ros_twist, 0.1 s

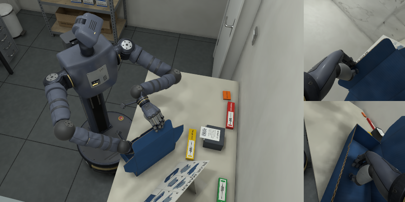R 524 -12 16, 0 0 -100, 17 99 0, 24, tips 16 28 123, 21 65 124, 4 69 124, -13 72 122, -27 74 109. L 580 55 292, 72 0 -70, -69 18 -71, 0, tips 15 -40 123, 21 -52 126, 3 -51 124, -14 -48 122, -28 -50 110. Base. Camera 1076 -374 1437, -46 37 -81, 61 79 1

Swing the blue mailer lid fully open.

right_twist: {linear: {x: 0.000, y: 0.000, z: 0.000}, angular: {x: 0.00, y: 0.00, z: 0.00}}
right_gripper: {position: 0.046}
right_thumb: {thumb_x: -0.002, thumb_y: -0.011, thumb_z: 0.004}
right_index: {index_x: 0.005, index_y: 0.010, index_z: 0.000}
right_middle: {middle_x: 0.002, middle_y: 0.015, middle_z: -0.002}
right_ring: {ring_x: 0.000, ring_y: 0.000, ring_z: 0.000}
right_little: {little_x: 0.000, little_y: 0.000, little_z: 0.000}
left_twist: {linear: {x: 0.006, y: 0.000, z: -0.045}, angular: {x: -0.02, y: -0.69, z: 0.01}}
left_gripper: {position: 0.000}
left_thumb: {thumb_x: 0.000, thumb_y: 0.000, thumb_z: 0.000}
left_index: {index_x: 0.000, index_y: 0.000, index_z: 0.000}
left_middle: {middle_x: 0.000, middle_y: 0.000, middle_z: 0.000}
left_ring: {ring_x: 0.000, ring_y: 0.000, ring_z: 0.000}
left_little: {little_x: 0.000, little_y: 0.000, little_z: 0.000}
cmd_vel: {linear: {x: 0.000, y: 0.000}, angular: {z: 0.00}}
